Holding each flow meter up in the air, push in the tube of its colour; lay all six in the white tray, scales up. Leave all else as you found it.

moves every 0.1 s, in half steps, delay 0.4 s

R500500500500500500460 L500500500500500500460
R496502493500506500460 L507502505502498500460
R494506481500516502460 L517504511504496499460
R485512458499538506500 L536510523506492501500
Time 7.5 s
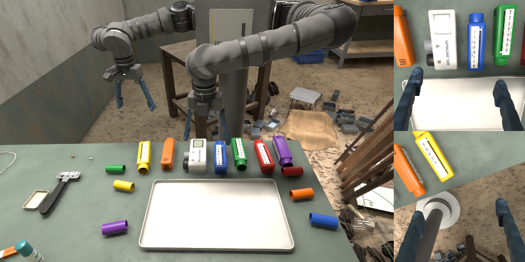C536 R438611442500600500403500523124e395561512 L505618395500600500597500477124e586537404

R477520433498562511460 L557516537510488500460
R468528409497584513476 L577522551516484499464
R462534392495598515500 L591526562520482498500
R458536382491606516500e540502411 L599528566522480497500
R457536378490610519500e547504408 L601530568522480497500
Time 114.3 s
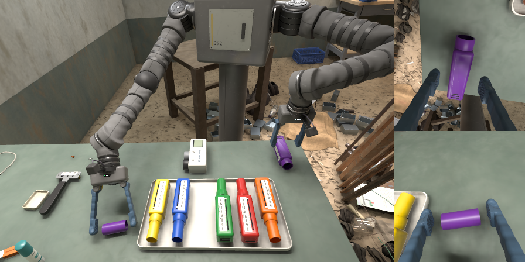C536 R436648337514562423402500482095e445597469 L575635408502598520400501505070e652560422

R500500500500500500460
R500500500500500500460
R500500500500500500460
hold
R500500500500500500466
hold
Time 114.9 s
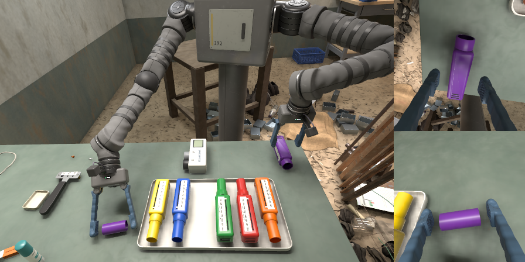C536 R436649337514561422402500482095e446597468 L575635408502598520400501505070e652560422

hold
hold
R500488500
R500470500
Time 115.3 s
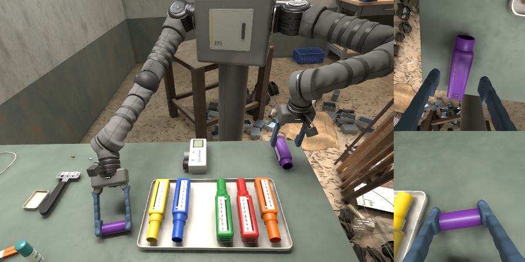C536 R436649337514561422402500482064e446597468 L575635408502598520400501505070e652560422

R500440500
R500412502
R500392508502496502500
R500386520507490503500
R499404551514478509500
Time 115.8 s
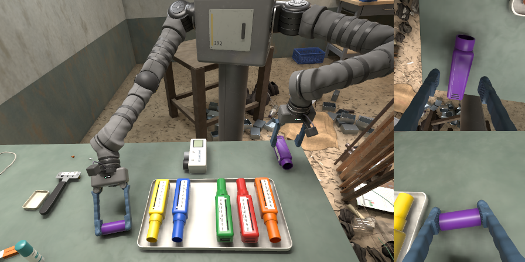C536 R436647337514561422402500482064e445597468 L575635408502598520400501505070e652560422

R500430584521462514500
R498460623529446518500e427480543
R498484650533434519500
R496496667535426519500
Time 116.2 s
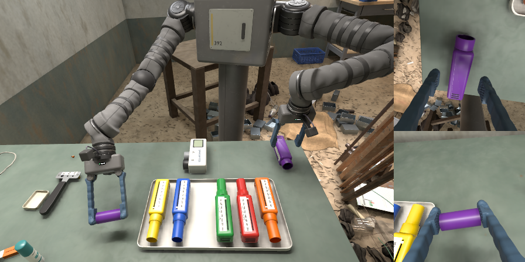C536 R436633338514562423402499481064e441596470 L575635408501598520400501505070e652560422

R493504674534424517500
R491514662529428512500
R491530643526436509500
R493556606519452504500
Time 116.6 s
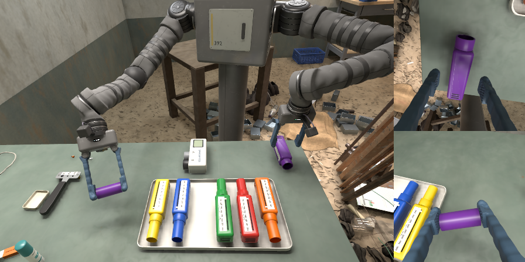C536 R436624353524572435409494460064e430594476 L575635408501598520400501505070e652560422

R495580571513468501500
R496598538508482500500
R500604516
R501594506
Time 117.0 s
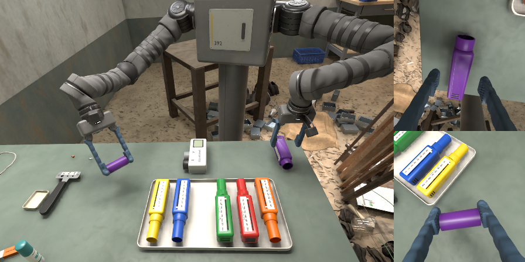C536 R435626380538584462433497426064e420592486 L575635408501598520400501505070e652560422

R500578502
R498556502
R500536500
R500520500
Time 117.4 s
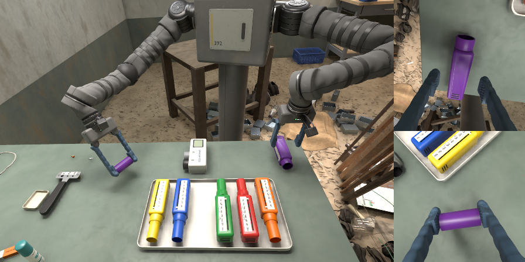C536 R434640387542586470441501419064e422596488 L575635408502598520400501505070e652560422

R500508500500500500513
hold
hold
hold
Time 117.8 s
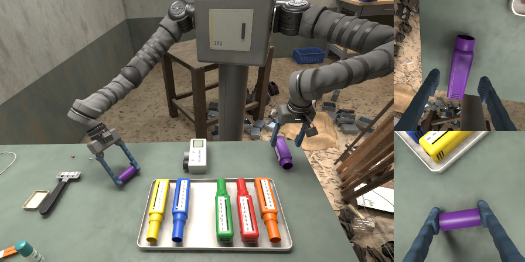C536 R434649387542586470441501419064e423599488 L575635408502598520400501505070e652560422

hold
hold
hold
hold
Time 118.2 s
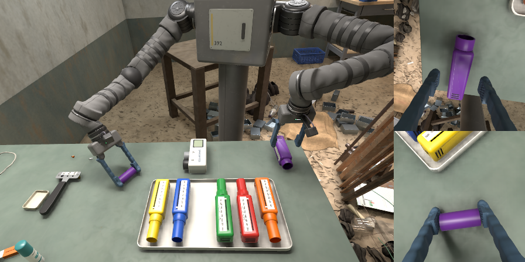C536 R434650387542586470441501419077e424599488 L575635408502598520400501505070e652560422

R500486500
R500470500
R500438500
R500410500498500500483
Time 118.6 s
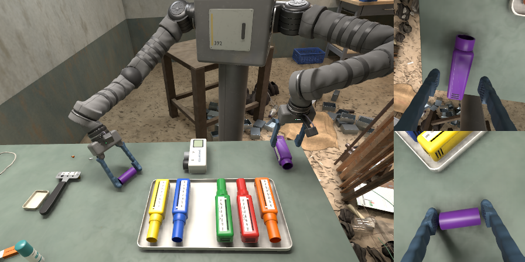C536 R434650387542586470441501419077e424599488 L575635408502598520400501505070e652560422

R500396500497492505500
R500396500496480511500
R498420500493460524500
R498446498491442535500
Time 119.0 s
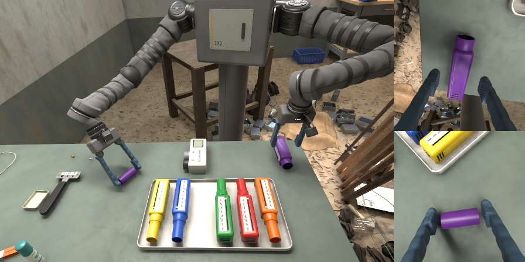C536 R434646387542586470441500419077e423598488 L575635408502598520400501505070e652560422

R498474498489424543500
R496490499488412548500
R494498499490404549500
R492498500494402548500
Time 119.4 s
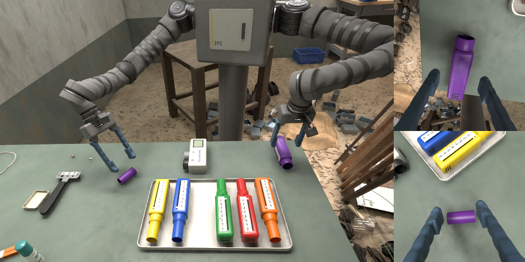C536 R434629387538588472451494413060e419590485 L575635408502598520400501505070e652560422

R492500500498400546500
R490502500503398542500
R490504500506400538500
R490510500510404535500
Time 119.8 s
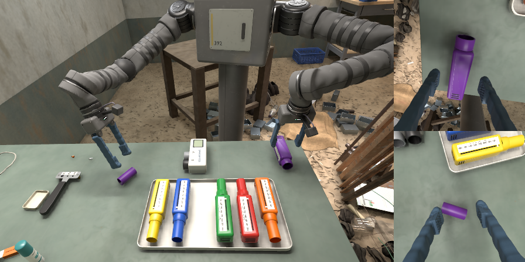C536 R434627387528594481492482402060e421587480 L575635408502598520400501505070e652560422

R490524502508418529500
R494540501509436521500
R496550501505460513500
R498550500
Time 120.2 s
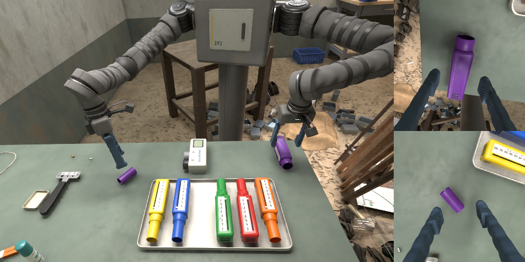C536 R432628387513599492548487413060e426583473 L575635408502598520400501505070e652560422

R498538500501492504500
hold
R500510500
hold
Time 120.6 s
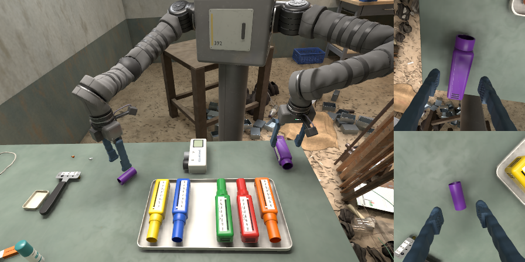C536 R431634387501600500579499439060e431583470 L575635408502598520400501505070e652560422

hold
hold
R500510500 L500510500
R500520500 L500520502
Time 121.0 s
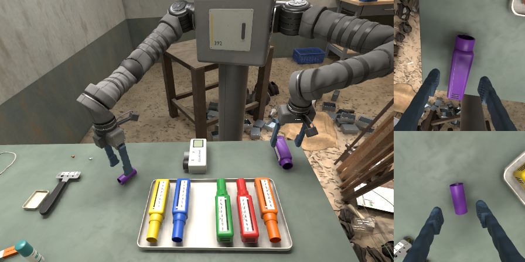C536 R431637387500600500580500440060e431584470 L575635408502598520400501505070e652560422

R500540500 L501542504500500502500
R500556498 L501556504
R502564500 L501564504
R500562500 L501562504
R498546500 L501548504
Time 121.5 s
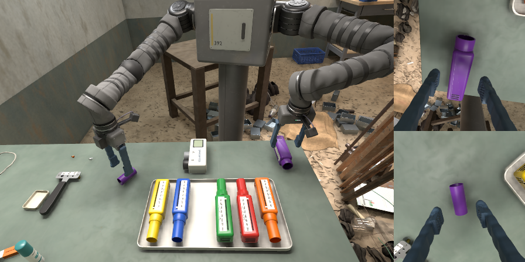C536 R431638387500600500580500440060e431585470 L575636408502598520400501505070e652560422

R500530500 L500532502
R500518500 L500518500
L498508500
hold
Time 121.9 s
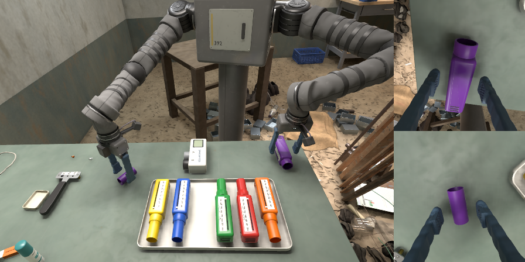C536 R431648387500600500580500440060e434589470 L575646408501598521400500505070e651565423

R500500500500498500460 L500500500500500500460
R500500500500498500460 L500500500500500500460
R500500500500500500460 L500500500500500500460
L500500500500500500460
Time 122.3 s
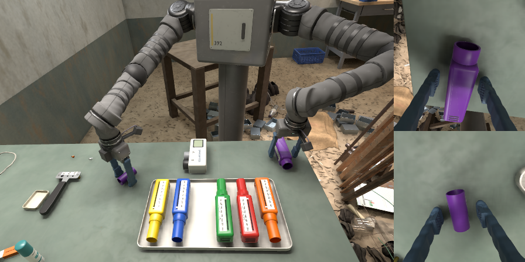C536 R431651387500600500580500440060e434590471 L575649408501598521400500505070e651566423

R500500500500500500462 L500500500500500500479
hold
hold
hold
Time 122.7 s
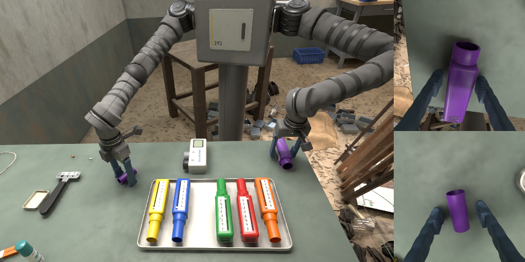C536 R431651387500600500581500441041e434590471 L575649408501598521400500505039e651566423

hold
hold
R500486500 L500486500
R500468500 L500470500
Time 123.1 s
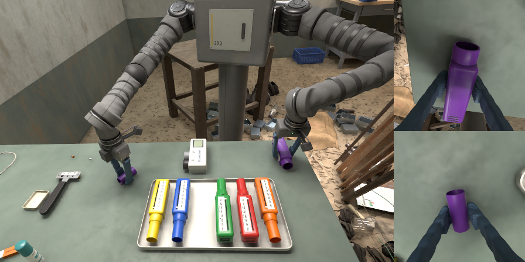C536 R431651387500600500581500441027e434590471 L575649408501598521400500505038e651566423

R500438498 L500438500
R500412500 L498410500
R504388501500502498500 L493388504504504501500
R515376503499504496500 L483380508511510504500
R539380508496512493500 L459386517523524509500
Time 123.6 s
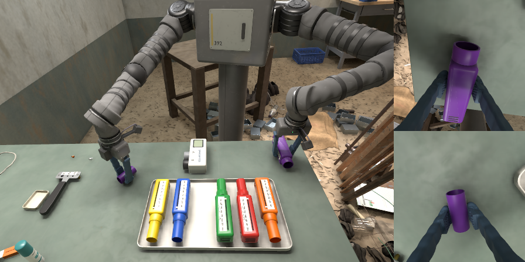C536 R431649387500600500581500441027e434589471 L575647408501598520400500505038e651565423

R569392514492520490500 L434398527534538517500
R603410522488530482500e472494521 L407412535547550527500
R629422529485538477500 L392422538555558535500
R647430535483542471500 L381428536558560542500
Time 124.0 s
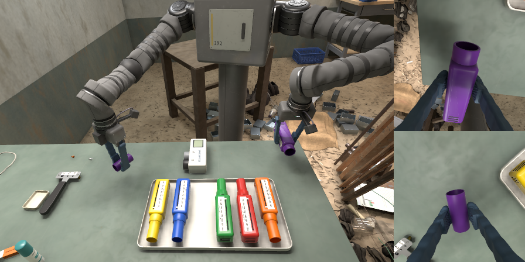C536 R432632387501600498580499440027e430584470 L574630409500597523400498507038e652559423

R656432537483544469500 L378430531560560548500
R658432539484546467500 L377430525559558555500
R658434539486544464500e494510511 L377430519558554561500
R652438538488540466500e503512503 L379430508557548565500
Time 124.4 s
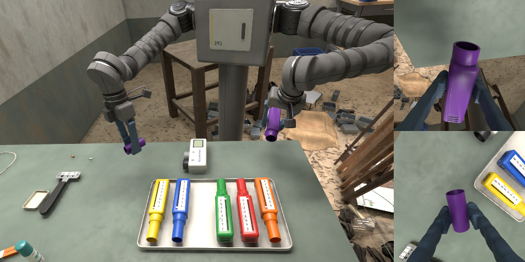C536 R450616391509599488566485427027e425582474 L558615415496587550409477533038e638556413

R642444538489534468500e510512498 L382430501556542568500
R620456535492526475500e512506491 L392434493551534566500
R595468530496516482500 L406442490544528560500
R564480523 L430458489533518546500
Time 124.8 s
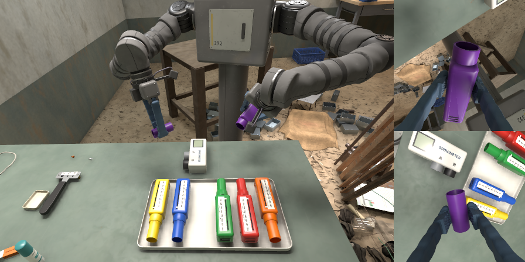C536 R474606396521595476544469416027e423583476 L539604418493564576434440544038e618559406

R540490514 L455472491521512530500
R520496508 L476486495
L489494498506502507500
hold
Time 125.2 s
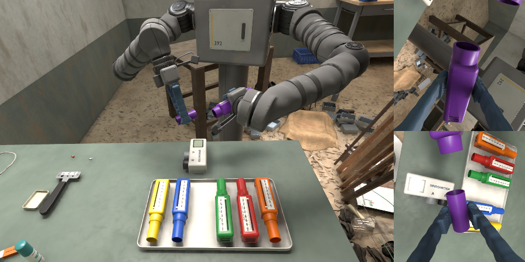C536 R491600401527591470530462413027e425583474 L523595417490540591465413534038e599561404

hold
hold
R504500501
R509500502
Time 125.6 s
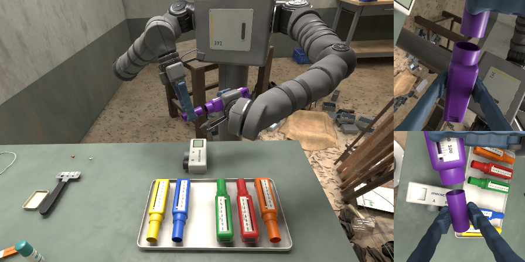C536 R493599402528591470530462412027e425583474 L520593417490534593472409530038e595561404

R515500505
R518500506498500502500
R518500506
R518500506
hold
